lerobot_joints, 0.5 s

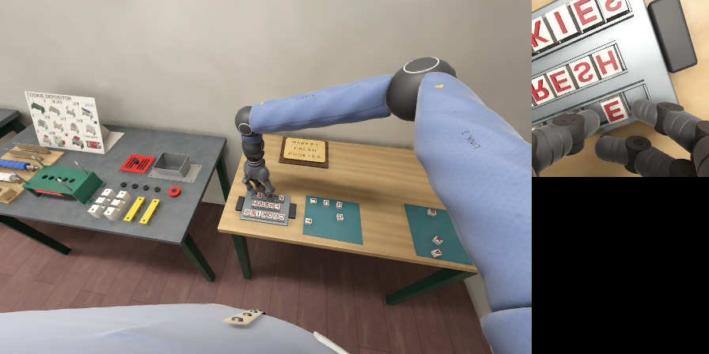R joints 90 -8 -114 87 -70 0 110, 638 242 43, 1 -6 -100, 26 96 -6, 13, tips 0 -31 177, 15 19 178, -15 -11 160. Torso joints 868. Base. Camera 131 26 799, 60 22 -77, 34 -94 0
{"j1.pos": 89.8, "j2.pos": -7.6, "j3.pos": -114.0, "j4.pos": 87.3, "j5.pos": -69.6, "j6.pos": 0.4, "j7.pos": 110.1, "grip.pos": 8, "thumb_x.pos": 0.0, "thumb_y.pos": -31.2, "thumb_z.pos": 176.8, "index_x.pos": 15.2, "index_y.pos": 19.3, "index_z.pos": 177.5, "middle_x.pos": -15.2, "middle_y.pos": -10.7, "middle_z.pos": 159.7, "t1.pos": 867.8, "forward.pos": 0.0, "left.pos": 0.0, "turn_left.pos": 0.0}

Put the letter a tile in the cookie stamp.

{"j1.pos": 95.8, "j2.pos": -1.2, "j3.pos": -115.4, "j4.pos": 97.9, "j5.pos": -67.1, "j6.pos": 1.2, "j7.pos": 94.3, "grip.pos": 8, "thumb_x.pos": 0.0, "thumb_y.pos": -30.1, "thumb_z.pos": 176.8, "index_x.pos": 15.2, "index_y.pos": 19.2, "index_z.pos": 178.0, "middle_x.pos": -15.2, "middle_y.pos": -10.7, "middle_z.pos": 159.6, "t1.pos": 864.5, "forward.pos": 0.0, "left.pos": -0.1, "turn_left.pos": 0.0}
